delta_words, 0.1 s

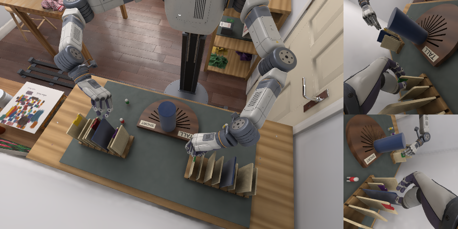R -283 591 305, -11 78 -61, 96 -6 -26, 16, tips 15 32 125, 23 62 126, 7 62 125, -10 40 67, -21 39 60. L 94 672 167, -17 93 -34, 95 5 -32, 16, tips 15 -32 125, 23 -62 126, 6 -62 125, -10 -40 66, -21 -39 59. Base. Camera 1678, -1 89 45, 100 1 0

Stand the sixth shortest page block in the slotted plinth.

R open 1t500500500i500500500m500500500r500500500l501500500 L right 0 close 11t500494500i500506500m500505500r500500501l500500501 B500500500
